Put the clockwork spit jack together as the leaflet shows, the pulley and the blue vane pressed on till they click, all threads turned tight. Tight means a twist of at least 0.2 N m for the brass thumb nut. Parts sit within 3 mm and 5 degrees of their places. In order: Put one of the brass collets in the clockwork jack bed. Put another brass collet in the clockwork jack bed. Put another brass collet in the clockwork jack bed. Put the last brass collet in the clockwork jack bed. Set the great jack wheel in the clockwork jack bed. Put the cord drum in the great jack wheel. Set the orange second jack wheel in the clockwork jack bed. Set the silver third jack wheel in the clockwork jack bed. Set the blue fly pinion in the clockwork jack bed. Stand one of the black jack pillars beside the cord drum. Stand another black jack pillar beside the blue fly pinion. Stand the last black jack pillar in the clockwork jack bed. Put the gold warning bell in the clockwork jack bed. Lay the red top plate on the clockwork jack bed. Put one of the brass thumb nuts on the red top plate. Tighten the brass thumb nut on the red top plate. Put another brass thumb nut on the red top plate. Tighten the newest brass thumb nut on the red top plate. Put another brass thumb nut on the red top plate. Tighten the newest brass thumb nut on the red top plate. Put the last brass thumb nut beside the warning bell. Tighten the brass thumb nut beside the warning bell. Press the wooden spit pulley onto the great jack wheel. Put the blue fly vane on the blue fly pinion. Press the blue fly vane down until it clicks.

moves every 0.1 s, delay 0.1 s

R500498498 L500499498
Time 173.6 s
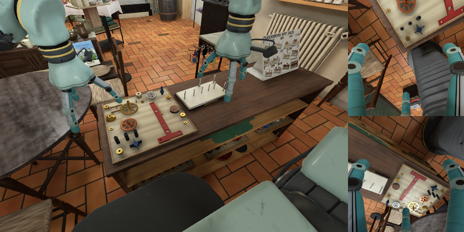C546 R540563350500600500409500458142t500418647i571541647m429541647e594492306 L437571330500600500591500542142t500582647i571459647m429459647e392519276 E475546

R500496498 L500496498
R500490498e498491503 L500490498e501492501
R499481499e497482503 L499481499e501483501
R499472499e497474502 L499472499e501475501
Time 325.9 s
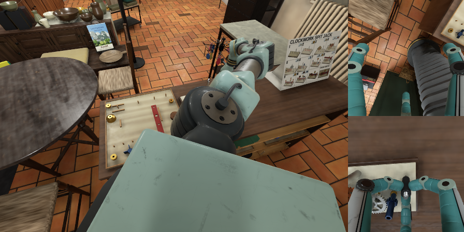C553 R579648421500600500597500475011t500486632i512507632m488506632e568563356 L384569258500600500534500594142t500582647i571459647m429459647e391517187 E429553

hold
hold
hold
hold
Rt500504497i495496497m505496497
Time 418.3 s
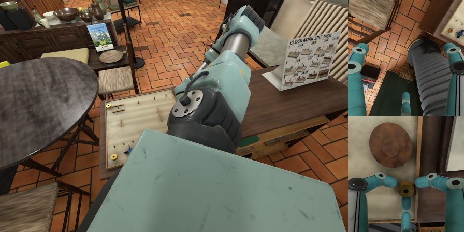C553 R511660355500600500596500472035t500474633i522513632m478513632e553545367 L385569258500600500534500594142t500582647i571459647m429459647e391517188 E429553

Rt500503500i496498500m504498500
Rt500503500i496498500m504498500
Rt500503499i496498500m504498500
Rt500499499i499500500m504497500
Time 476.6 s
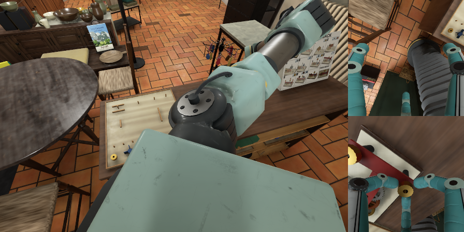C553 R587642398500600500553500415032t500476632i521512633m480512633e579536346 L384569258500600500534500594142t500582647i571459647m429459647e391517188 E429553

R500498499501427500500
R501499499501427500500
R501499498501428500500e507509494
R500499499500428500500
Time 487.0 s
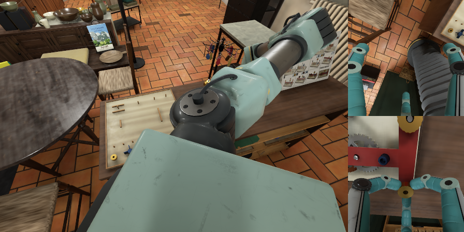C553 R587643398500600500597500476020t500482632i516507632m484510632e582539343 L384570258500600500534500594142t500582647i571459647m429459647e391517187 E429553

R500498499500570500500e493496507
R500498499500570500500
R500498499500570500500
R500498499500570500500
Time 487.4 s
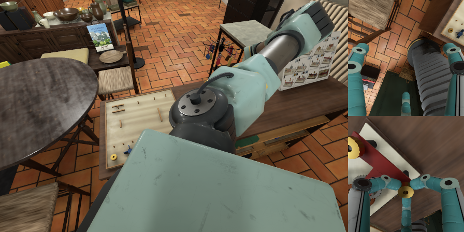C553 R587643398500600500547500412020t500482631i516507632m484510632e579537345 L384570258500600500534500594142t500582647i571459647m429459647e391517187 E429553

R499498499500570500500
R499498499500571500500
R499498499500571500500
R499498499500570500500e487495511
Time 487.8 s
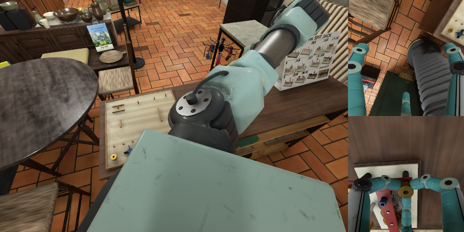C553 R587643398500600500465500406020t500482631i516507632m485510632e576535349 L384570258500600500534500594142t500582647i571459647m429459647e391517188 E429553

R500498500500570500500
R500498500500570500500
R500498500500570500500i489498494
R500498500500570500500
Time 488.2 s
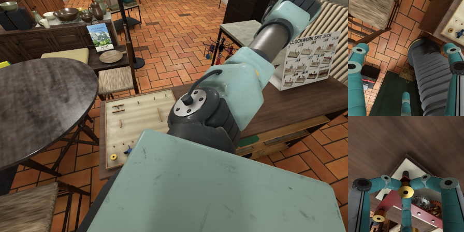C553 R587643398500600500407500464020t500482632i516507632m485510632e571532352 L384569258500600500534500594142t500582647i571459647m429459647e391517188 E429553

R500498500500570500500
R500498500500570500500e485499511
R500498500500570500500
R501498500500570501500
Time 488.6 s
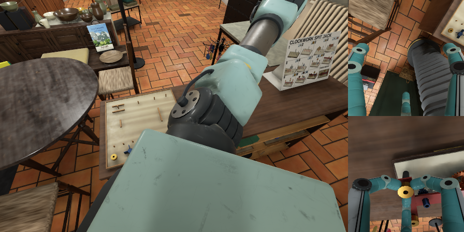C553 R587643398500600500411500545020t500482632i516508632m484510632e565531357 L384570258500600500534500594142t500582647i571459647m429459647e391517188 E429553

R501498500500570500500
R501498500500570500500
R501498500500570500500
R501498500500567500500e485503509
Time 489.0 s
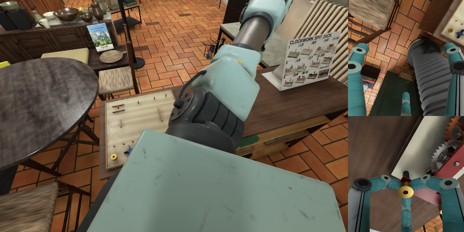C553 R587643398500600500475500597020t500482632i516508632m484510632e560531361 L384569258500600500534500594142t500582647i571459647m429459647e391517188 E429553

R501498499500547500500
R501498499501524500500
Rt500505497i492499496m508494495
Rt500503498i493500497m507495496
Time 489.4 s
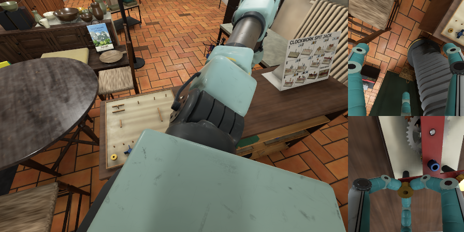C553 R587643398500600500535500594020t500482632i516508632m484510632e556531363 L384570258500600500534500594142t500582647i571459647m429459647e391517187 E429553

R501498499500500500500
hold
hold
R501498499500498500500t500503498i495500497m506496496
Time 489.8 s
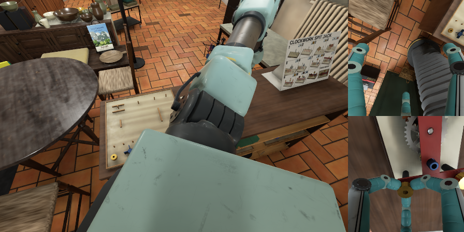C553 R587643398500600500536500593021t500481632i516508632m484510632e556531363 L384570258500600500534500594142t500582647i571459647m429459647e391517187 E429553

R501498499500493500500t500501499i498500499m502499499
R501498499500473500500t500499500i501500500m499500500
R501498499500451500500t500498500i502501500m498501500
R501498499500435500500t500497500i503502500m498502500
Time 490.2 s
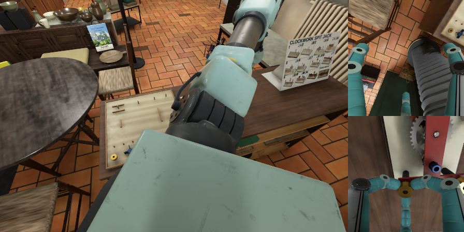C553 R587643398500600500519500598023t500480632i517509632m483510633e557531362 L384570258500600500534500594142t500582647i571459647m429459647e391517187 E429553

R501499499500429501500t500497500i503502500m497502500
R500499499500428501500m498502500
R501499498500427500500i502501500e519502488
R500498498501427500500i501501500
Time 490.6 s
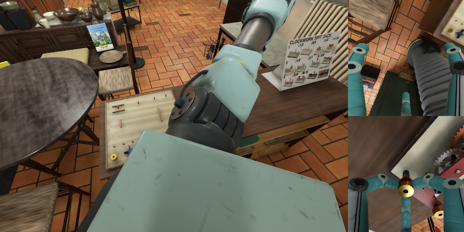C553 R587643398500600500439500580030t500477632i520511632m480512633e562531359 L384570258500600500534500594142t500582647i571459647m429459647e391517187 E429553

R500499499501428500500m499500500
R500499499500428500500
R500499499500428500500i500501500
R500498499500427500500
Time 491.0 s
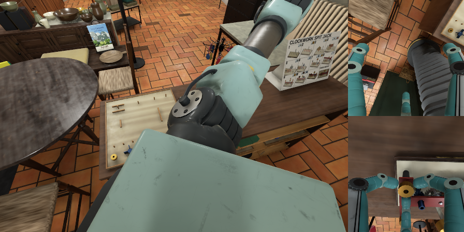C553 R587643398500600500400500505031t500476632i520511632m479512633e568532355 L384570258500600500534500594142t500582647i571459647m429459647e391517187 E429553

R501498499501428500500
R501498499501428500500e516508488
R501499499501428500500
R500499499500427500500
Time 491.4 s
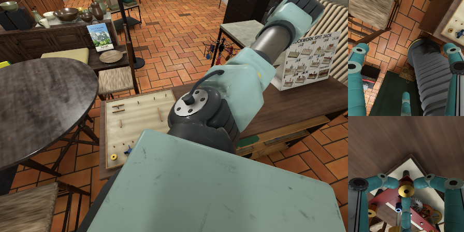C553 R587643398499600500432500426032t500476632i520512632m479512633e573533351 L384570258500600500534500594142t500582647i571459647m429459647e391517187 E429553

R500499499500427499500
R500498499501428500500
R500498498501428500500
R501498498500428500500
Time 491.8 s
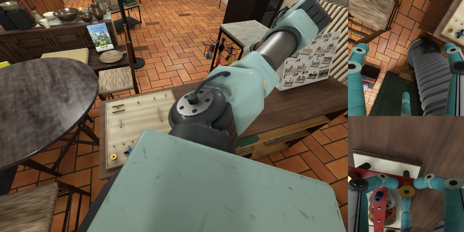C553 R587643398500600500513500401032t500476632i520512632m479512633e577536347 L384570258500600500534500594142t500582647i571459647m429459647e391517187 E429553

R501499498500427500500
R500499499500427500500
R500499499501427500500e508510494
R501498499501428500500
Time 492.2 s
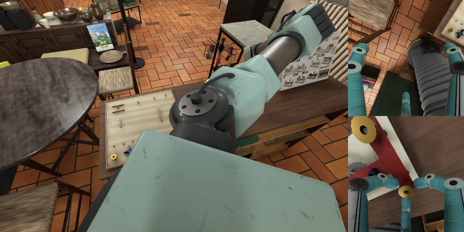C553 R587643398500600500584500446032t500476632i520512632m479512633e580538345 L384570258500600500534500594142t500582647i571459647m429459647e391517188 E429553

R501498499500428500500
R501498499500428500500
R500498499500427500500
R500499499501427500500e505508495
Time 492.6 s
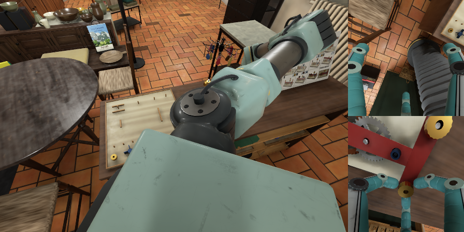C553 R587643398500600500596500530032t500476632i520512632m479512633e583541343 L384570258500600500534500594142t500582647i571459647m429459647e391517188 E429553

R500499499500431500500
R501499499500452500500
R500498499500475500500
hold
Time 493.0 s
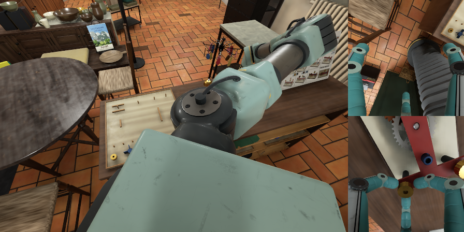C553 R587643398500600500552500585032t500476632i520512632m479512633e584542341 L384569258500600500534500594142t500582647i571459647m429459647e391517188 E429553

hold
hold
R501499498500502500500t500504500i497498500m504498500
R501499498500505500500i496497500m504497500
R501499499500515500500t500504500m504497500
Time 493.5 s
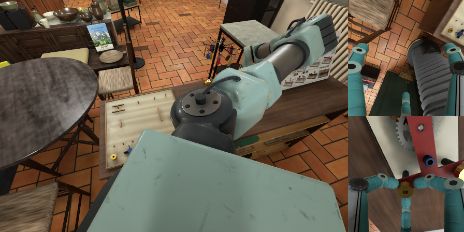C553 R587643398500600500549500587030t500477632i520512632m480512633e584542341 L384569258500600500534500594142t500582647i571459647m429459647e391517188 E429553

R501498499500527500500t500503501i496498500m505497500
R500498499500543500500t500498500i496498500m500500499
R500499499500557500500t500500499i498499499m502499498e497498503
R500499499500566500500t500504497i494497496m506496496
